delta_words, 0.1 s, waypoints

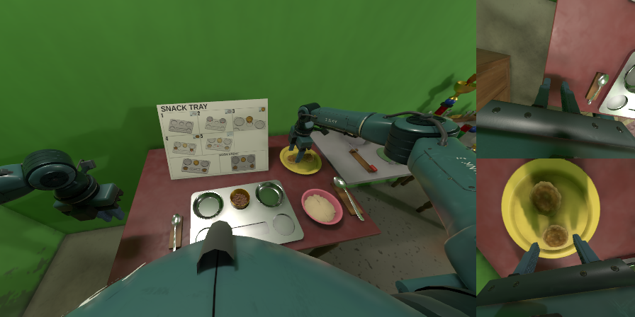R 254 503 511, 1 100 0, 15 0 -99, 66. L -351 437 194, 0 100 1, 99 0 17, 22. Base. Camera 550, 0 72 69, 100 0 0

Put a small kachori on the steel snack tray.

R left 2 down 12 away 3 tipaway 1 cw 1 tipleft 1 L right 1 tipaway 0 B499500500
